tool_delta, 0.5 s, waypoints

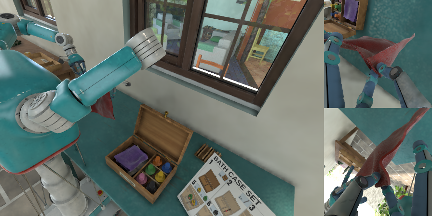R -273 474 774, -57 71 42, -59 0 -81, 0, tips 0 -3 125, 76 0 122, 0 10 126, -75 0 122. L -423 473 865, 46 82 -33, -84 29 -46, 0, tips 0 6 125, 76 0 122, 0 -6 128, -76 0 122. Base. Camera 811, 6 61 79, 100 -10 0

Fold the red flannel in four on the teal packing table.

R500500500500500500499t500526480i500500500m500463470r500500500 L500500500t500479484i503500499m500534475r497500499 B500500500
